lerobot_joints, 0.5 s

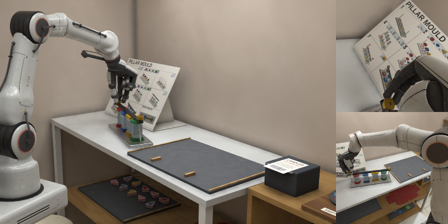R joints -3 12 95 -7 43 -17, 703 63 926, -1 0 -100, 99 11 -1, 18, tips 21 47 176, 34 86 177, 8 86 177, -14 60 80, -31 59 73. Torso joints 340. Base. Camera -880 -1125 1350, 84 49 -24, 51 -86 0
{"j1.pos": -2.8, "j2.pos": 11.6, "j3.pos": 95.0, "j4.pos": -7.3, "j5.pos": 42.9, "j6.pos": -16.7, "grip.pos": 13, "thumb_x.pos": 20.9, "thumb_y.pos": 47.0, "thumb_z.pos": 175.9, "index_x.pos": 34.0, "index_y.pos": 86.3, "index_z.pos": 177.4, "middle_x.pos": 8.4, "middle_y.pos": 86.5, "middle_z.pos": 177.1, "ring_x.pos": -14.0, "ring_y.pos": 59.9, "ring_z.pos": 79.6, "little_x.pos": -30.9, "little_y.pos": 59.2, "little_z.pos": 72.6, "t1.pos": 339.5, "forward.pos": 0.0, "left.pos": 0.0, "turn_left.pos": 0.0}

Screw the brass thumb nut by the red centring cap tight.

{"j1.pos": -10.8, "j2.pos": 13.0, "j3.pos": 93.1, "j4.pos": -42.6, "j5.pos": 53.8, "j6.pos": 35.4, "grip.pos": 2, "thumb_x.pos": 23.0, "thumb_y.pos": 61.3, "thumb_z.pos": 171.8, "index_x.pos": 32.7, "index_y.pos": 79.3, "index_z.pos": 175.3, "middle_x.pos": 8.2, "middle_y.pos": 80.4, "middle_z.pos": 174.8, "ring_x.pos": -14.1, "ring_y.pos": 59.7, "ring_z.pos": 79.4, "little_x.pos": -30.4, "little_y.pos": 59.1, "little_z.pos": 72.6, "t1.pos": 339.5, "forward.pos": 0.0, "left.pos": -0.1, "turn_left.pos": 0.0}
